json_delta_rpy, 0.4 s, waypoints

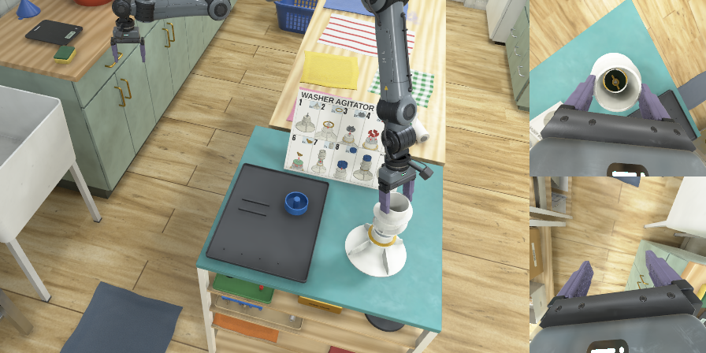R 529 -203 193, 8 13 -99, 97 -23 4, 94. L -40 828 256, -5 33 -94, 99 16 0, 76. Base. Camera 638 1391 1238, -28 -60 -75, -93 37 4

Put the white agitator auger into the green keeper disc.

{"right": {"position": {"x": 0.0, "y": 0.2, "z": 0.0}}, "left": {"position": {"x": 0.0, "y": -0.2, "z": -29.8}, "rotation": {"roll": 0.1, "pitch": 0.0, "yaw": 0.0}, "grip": 0.70}, "base": {"forward": 0.1, "left": -0.1, "turn_left": 0.0}}
